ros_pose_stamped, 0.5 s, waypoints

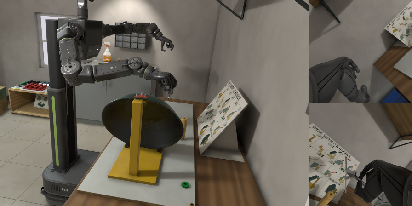R 674 -414 254, 57 -12 -81, 79 -20 58, 0, tips 15 31 89, 17 46 91, 5 37 53, -9 36 47, -18 35 42. L 572 299 346, 25 -2 -97, -96 8 -26, 23, tips 13 -15 91, 14 -64 92, 5 -37 62, -8 -34 55, -18 -33 50. Base. Camera 733 -1420 538, -12 94 -33, 98 16 8
right_pose: {position: {x: 0.6745, y: -0.4144, z: 0.2541}, orientation: {x: 0.748, y: 0.588, z: 0.197, w: 0.236}}
right_gripper: {position: 0.0000}
right_thumb: {thumb_x: 0.0146, thumb_y: 0.0312, thumb_z: 0.0893}
right_index: {index_x: 0.0167, index_y: 0.0461, index_z: 0.0911}
right_middle: {middle_x: 0.0052, middle_y: 0.0375, middle_z: 0.0530}
right_ring: {ring_x: -0.0088, ring_y: 0.0357, ring_z: 0.0470}
right_little: {little_x: -0.0184, little_y: 0.0353, little_z: 0.0424}
left_pose: {position: {x: 0.5722, y: 0.2992, z: 0.3458}, orientation: {x: -0.671, y: 0.730, z: -0.094, w: 0.088}}
left_gripper: {position: 0.0228}
left_thumb: {thumb_x: 0.0131, thumb_y: -0.0148, thumb_z: 0.0910}
left_index: {index_x: 0.0136, index_y: -0.0637, index_z: 0.0920}
left_middle: {middle_x: 0.0054, middle_y: -0.0367, middle_z: 0.0619}
left_ring: {ring_x: -0.0081, ring_y: -0.0343, ring_z: 0.0550}
left_little: {little_x: -0.0178, little_y: -0.0325, little_z: 0.0497}
base: {forward: 0.0000, left: 0.0000, turn_left: 0.000}

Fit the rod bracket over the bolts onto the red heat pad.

right_pose: {position: {x: 0.6506, y: -0.5046, z: 0.3411}, orientation: {x: 0.710, y: 0.612, z: 0.126, w: 0.326}}
right_gripper: {position: 0.0002}
right_thumb: {thumb_x: 0.0159, thumb_y: 0.0385, thumb_z: 0.0858}
right_index: {index_x: 0.0166, index_y: 0.0399, index_z: 0.0874}
right_middle: {middle_x: 0.0052, middle_y: 0.0375, middle_z: 0.0529}
right_ring: {ring_x: -0.0090, ring_y: 0.0358, ring_z: 0.0470}
right_little: {little_x: -0.0180, little_y: 0.0353, little_z: 0.0422}
left_pose: {position: {x: 0.5719, y: 0.2995, z: 0.3458}, orientation: {x: -0.672, y: 0.730, z: -0.094, w: 0.088}}
left_gripper: {position: 0.0225}
left_thumb: {thumb_x: 0.0131, thumb_y: -0.0148, thumb_z: 0.0909}
left_index: {index_x: 0.0136, index_y: -0.0638, index_z: 0.0920}
left_middle: {middle_x: 0.0054, middle_y: -0.0368, middle_z: 0.0613}
left_little: {little_x: -0.0176, little_y: -0.0325, little_z: 0.0492}
base: {forward: -0.0001, left: 0.0000, turn_left: 0.000}
